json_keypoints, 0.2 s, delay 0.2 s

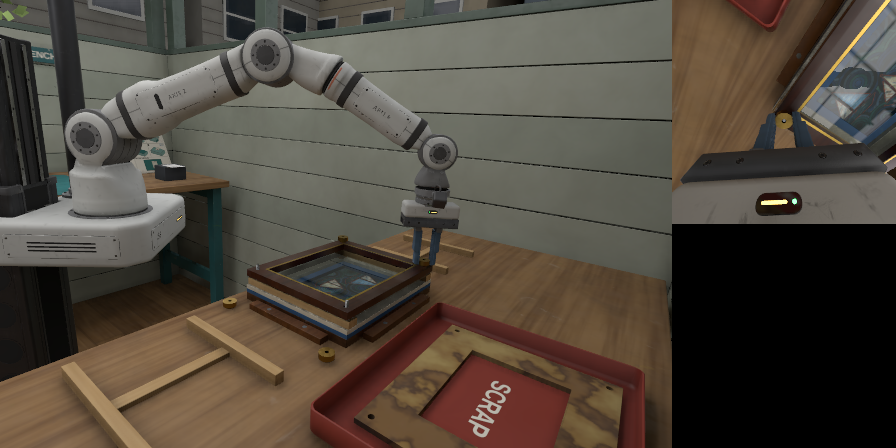R 746 -140 79, 0 0 -100, -99 10 0, 23. Base. Camera 466 -892 351, 11 96 -26, 99 -10 5
{"arm": {"points": [746.0, -139.7, 199.0, 767.2, -142.1, 79.0, 724.4, -137.7, 79.0]}, "base": [0.0, 0.0, 0.000]}

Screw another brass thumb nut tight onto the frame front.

{"arm": {"points": [745.9, -140.4, 198.7, 754.7, -145.5, 78.7, 737.4, -135.5, 78.7]}, "base": [0.0, 0.0, 0.001]}
